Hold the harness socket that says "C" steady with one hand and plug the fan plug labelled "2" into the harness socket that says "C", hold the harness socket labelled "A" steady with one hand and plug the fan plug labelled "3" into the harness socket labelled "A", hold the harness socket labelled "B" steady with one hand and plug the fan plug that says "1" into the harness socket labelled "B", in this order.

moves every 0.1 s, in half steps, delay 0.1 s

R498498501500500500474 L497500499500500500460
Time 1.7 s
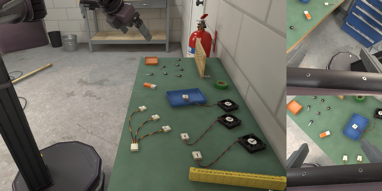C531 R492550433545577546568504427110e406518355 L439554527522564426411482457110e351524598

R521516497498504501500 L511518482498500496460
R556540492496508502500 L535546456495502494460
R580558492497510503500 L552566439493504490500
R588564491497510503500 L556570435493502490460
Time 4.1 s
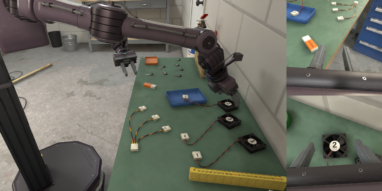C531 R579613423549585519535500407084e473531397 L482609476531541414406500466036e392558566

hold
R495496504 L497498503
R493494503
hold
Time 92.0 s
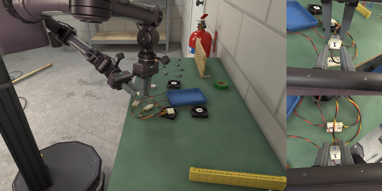C531 R497609430490598482441480422022e467516386 L490612435569535437439480423023e392576536

R489504505502500504500 L507488492497498497500
R493502499500502500500 L502496495499498498500
R500500496498502496500 L497504499502498499500
hold
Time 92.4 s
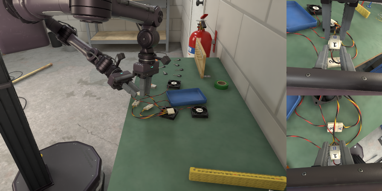C531 R497610430491598482441480422022e467516386 L491612434569535436439480423023e393576536

hold
R497498499
hold
hold
hold
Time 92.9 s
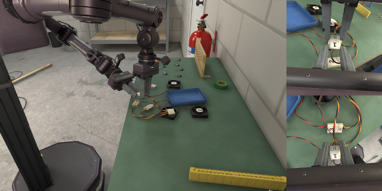C531 R497610430491598482441480422022e466516385 L491612434569535436439480423023e393576535

L497500503501498502512
hold
hold
hold
hold
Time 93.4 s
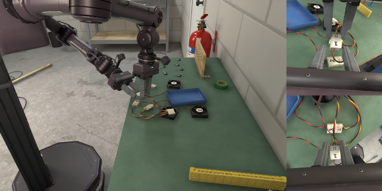C531 R497610430491598481440480422022e466516386 L491613435569536437440480423035e393576535

hold
R499498498500506500500 L487488510
R502498490500516496500 L468474527e479504536
R507500477502534490500 L449464547e464506560
R514500463504558485500 L430458558
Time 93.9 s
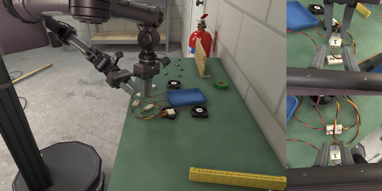C531 R498610428492598483433482428022e465516383 L486609439569536437440480423035e388577544

R518502452505576482500 L441466549
R522502446505582482500 L472482521
R525504443506584484500 L495494502
R530506440509582485500
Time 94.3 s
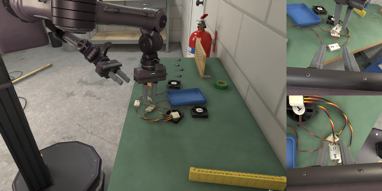C531 R502611419496599489405493470022e458520375 L477604447569536437440480423035e383577552

R536510433510578489500
R545514425513572490500
R552516417514566492500
R559518412516564493500
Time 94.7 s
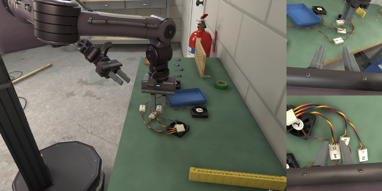C531 R511613404501600499404501529022e450523369 L477604447569536437440480423035e383577552

R546514431513548494500
R518504468505522498500
R500498496
hold
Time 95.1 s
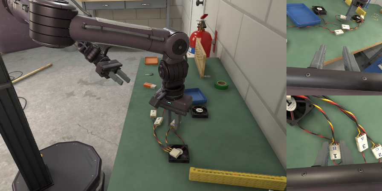C531 R520617389505600507420500560022e449524368 L477604446569536437440480423035e383577552

hold
hold
R498498501
L497500499
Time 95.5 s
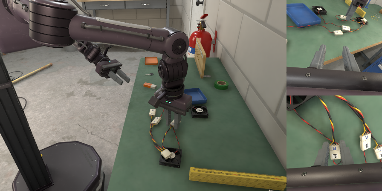C531 R520617390505600507420500560022e449524368 L477604447569536437440480423035e383577552

hold
hold
hold
R498506501
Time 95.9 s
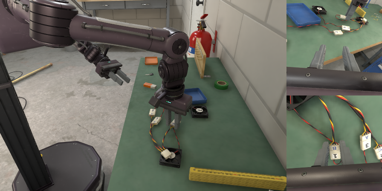C531 R520617390505600507420500560022e449524368 L477604447569536437440480423035e383577552

R497514499
R496516500
R496514502
R496508502
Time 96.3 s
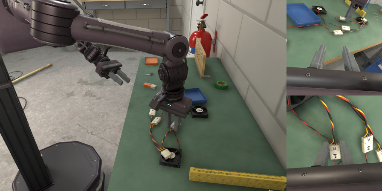C531 R520620390505600507420500560022e450523369 L477604447569536437440480423035e383577552

hold
hold
R498498501500500500511
hold
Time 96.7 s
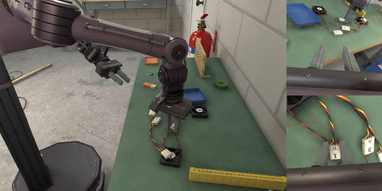C531 R520621390505600507420500560022e450523369 L477604447569536437440480423035e383577552

hold
hold
hold
hold
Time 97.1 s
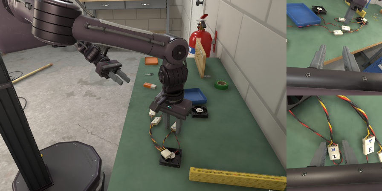C531 R520621390505600507420500560033e450523369 L477604447569536437440480423035e383577552

R497492499 L495496502
R500470500499500498500 L482484513
R508444499498502496500 L469470525
R528426494497500493500 L464464532
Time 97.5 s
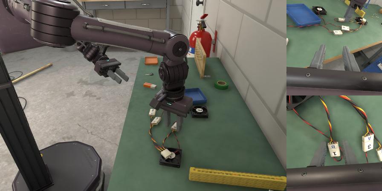C531 R521617390505600506420501560033e449523369 L475602448569536437440480423035e382577554

R551418490496500486500 L461466531
R565416488495500485500 L463466530
R567420487493500485500 L468468527
R541450493496500491500 L480480518
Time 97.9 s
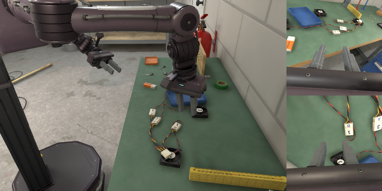C531 R533599387515599503421510560033e450522369 L467594455569536437440480423035e376575563

R510482498498500496500
hold
hold
L497498499
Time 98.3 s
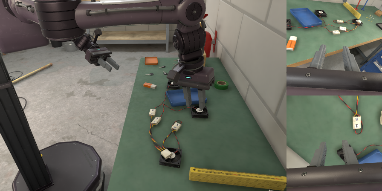C531 R537595386518598502421513560033e453521371 L466593457569536437440480423035e375574565

hold
hold
hold
hold
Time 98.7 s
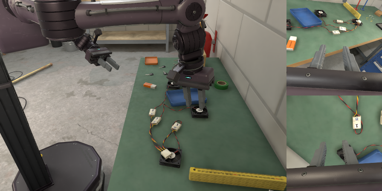C531 R537595386518598502421513560033e452521371 L466593457569536437440480423035e375574565

hold
hold
hold
hold
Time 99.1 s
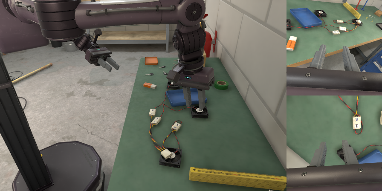C531 R537595386518598502421513560033e452521371 L466593457569536437440480423035e375574565

hold
hold
hold
hold
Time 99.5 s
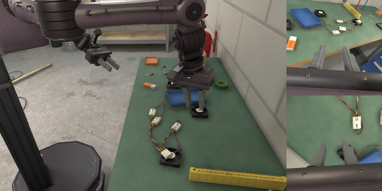C531 R537595386518598502421513560033e452521371 L466593457569536437440480423035e375574565

done
